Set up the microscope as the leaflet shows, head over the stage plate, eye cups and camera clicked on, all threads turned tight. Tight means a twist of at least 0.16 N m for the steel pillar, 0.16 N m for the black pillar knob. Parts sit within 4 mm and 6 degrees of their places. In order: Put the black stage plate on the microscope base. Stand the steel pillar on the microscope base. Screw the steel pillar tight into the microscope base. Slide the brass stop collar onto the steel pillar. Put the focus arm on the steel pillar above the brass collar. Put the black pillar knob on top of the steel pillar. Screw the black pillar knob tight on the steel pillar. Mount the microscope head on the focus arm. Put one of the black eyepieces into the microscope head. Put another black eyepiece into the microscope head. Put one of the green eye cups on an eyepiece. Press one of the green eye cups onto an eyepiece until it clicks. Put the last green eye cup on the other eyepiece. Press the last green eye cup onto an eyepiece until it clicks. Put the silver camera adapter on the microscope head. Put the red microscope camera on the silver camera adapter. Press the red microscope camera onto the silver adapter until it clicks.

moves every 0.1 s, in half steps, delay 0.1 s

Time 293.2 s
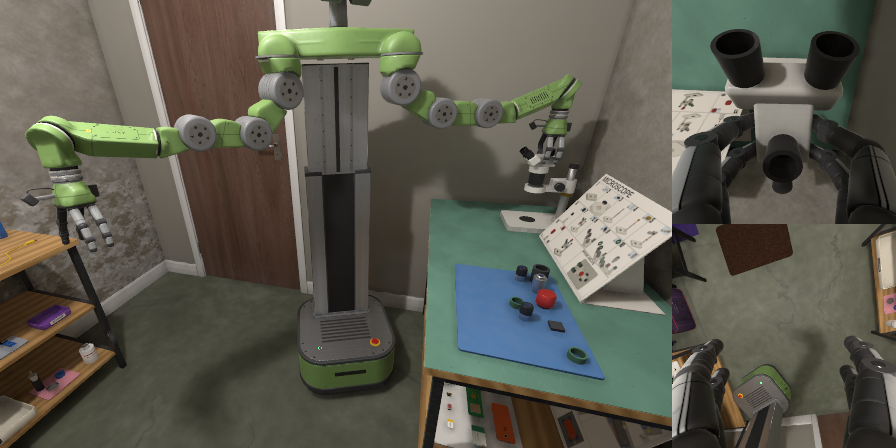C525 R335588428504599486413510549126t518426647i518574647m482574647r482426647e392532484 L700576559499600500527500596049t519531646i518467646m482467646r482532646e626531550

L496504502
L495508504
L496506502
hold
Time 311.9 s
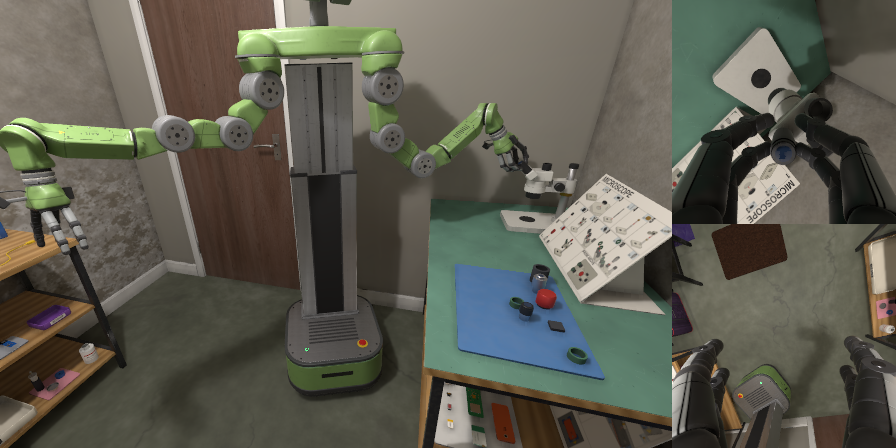C525 R320588426504599486413511549126t518426647i518574647m482574647r482426647e378531483 L674582561563578498566449555024t519520647i518481647m482480647r482520647e572574547

Lm500488500r500512500
Lm500492500r500509500
Lm500498500r500502500
L501500503m500501500r500499500
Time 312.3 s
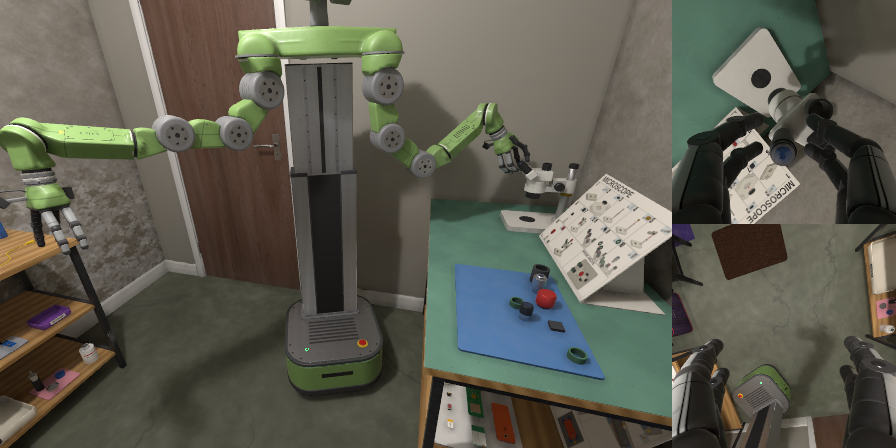C525 R320588426504599486413511549126t518426647i518574647m482574647r482426647e378531483 L674582561563578498566449555045t519531647i518470647m482467647r482533647e572574547

hold
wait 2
L488486504
L473472504
L464464492500502500500
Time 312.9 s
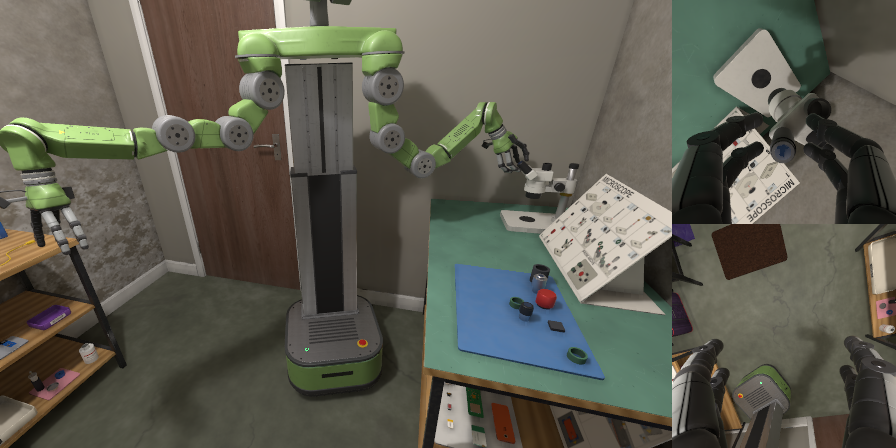C525 R320588426504599486413511549126t518426647i518574647m482574647r482426647e378531483 L673580561563578498566448555046t519531647i518469647m482469647r482531647e571574547

L463468472502504501500
L464476439506510502500
L467488407509516501500
L473502384515524503500
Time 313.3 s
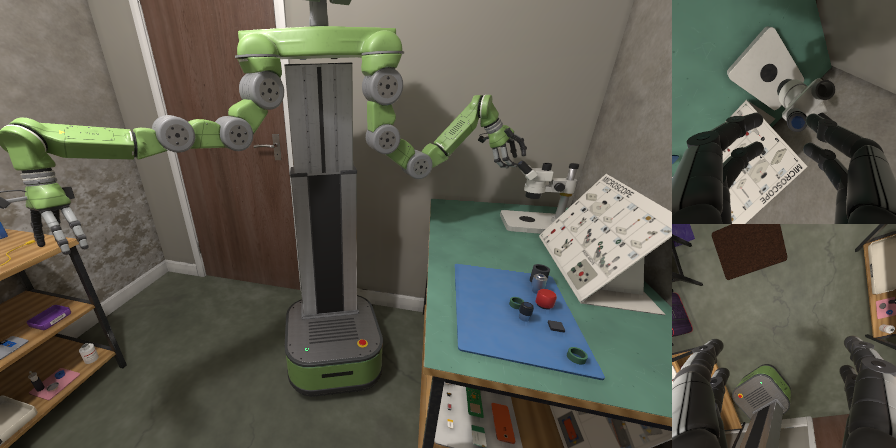C525 R320588426504599486413511549126t518426647i518574647m482574647r482426647e378531483 L665575553563578497568447550046t519531647i518469647m482469647r482531647e568574545

L476510377520534502500
L475516374526544501500
L475520374529550500500
L474522375532556500500
